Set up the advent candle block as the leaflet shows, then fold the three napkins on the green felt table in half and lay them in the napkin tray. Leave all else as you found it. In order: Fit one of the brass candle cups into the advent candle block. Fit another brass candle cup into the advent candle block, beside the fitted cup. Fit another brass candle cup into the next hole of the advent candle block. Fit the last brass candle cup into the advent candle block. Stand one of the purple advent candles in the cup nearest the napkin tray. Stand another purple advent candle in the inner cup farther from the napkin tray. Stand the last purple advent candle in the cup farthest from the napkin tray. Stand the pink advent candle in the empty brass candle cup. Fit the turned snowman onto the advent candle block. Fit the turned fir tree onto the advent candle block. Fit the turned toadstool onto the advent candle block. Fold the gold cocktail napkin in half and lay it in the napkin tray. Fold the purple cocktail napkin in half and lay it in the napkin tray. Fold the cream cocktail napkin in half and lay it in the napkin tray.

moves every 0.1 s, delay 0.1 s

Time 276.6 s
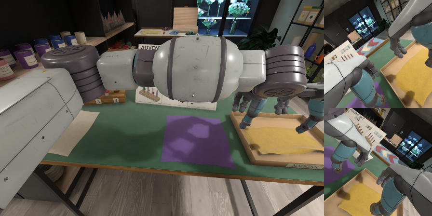C537 R609578337500600505492495600066t521515653i530601655m506601655e670540210 L572580347501600507474507404064t521484653i530400655m506399654e449534330 E504537

R459504506 L455501500498500501500i500499500m501500500e454502498
R458505506498500500500e493511537 L454502500498500501500i500499500m500499500e455503496
R457506505 L453503501497500501500e453505494
R458504505499501500500 L453503502m499500500e452503491
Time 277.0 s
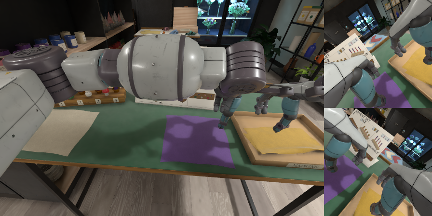C537 R591580340500600503492497600066t521515653i530601655m506601655e667545224 L551580347500600504473504404065t521485653i530399655m506399655e430534329 E504537

R459507504498501500500 L452506501498501500500e451504489
R461508504 L454506501498501500500i500501500e451504487
R463510503 L455508502e455506486
R466510503499500500500 L459507503498500501500e460505486
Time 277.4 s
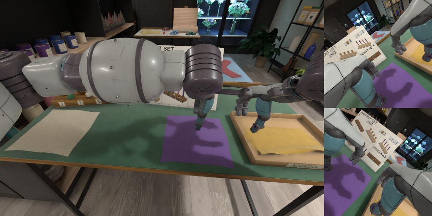C537 R574583342500600501493499600066t521515653i530601655m506601655e663550239 L532583347501600502472502404065t521485653i530399655m505399655e410537325 E504537

R470512502 L462510501e464506486
R474513502 L467511501499500500500e466506485
R478517502 L472514501
R482522501 L478519501
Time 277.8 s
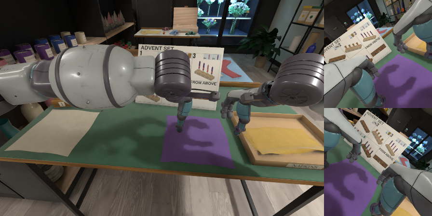C537 R564587343500600500494500600066t521515653i530601655m506601655e658554250 L519586348500600501472501404065t521485653i530400655m505399655e395539319 E504537

R487527501 L484526500
R491526501 L489528501
R494522500 L492525500
R497514500 L495516500e495506497
